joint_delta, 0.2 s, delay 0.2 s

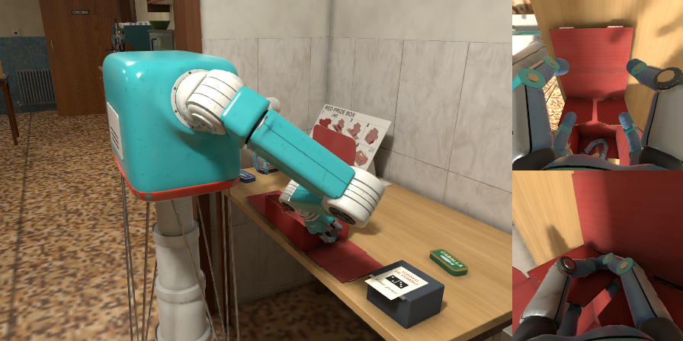R joints 45 39 -88 110 1 -71 -31, 426 -145 30, 67 8 -74, -53 75 -40, 0, tips 0 -5 121, 6 0 123, 0 9 122, -8 0 122. L joints 42 48 -49 109 67 -90 -77, 407 210 129, 0 -13 -99, 72 69 -9, 86, tips 0 50 123, 49 0 123, 0 -49 123, -50 0 123. Torso joints 527. Base. Camera -232 -997 607, 41 85 -34, 90 -43 -1

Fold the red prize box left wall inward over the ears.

R433548523496377631605499t500525479i462500461m500464465r535500466 L376612577423611643266501t500500500i500500500m500500500r500500500 B500500500
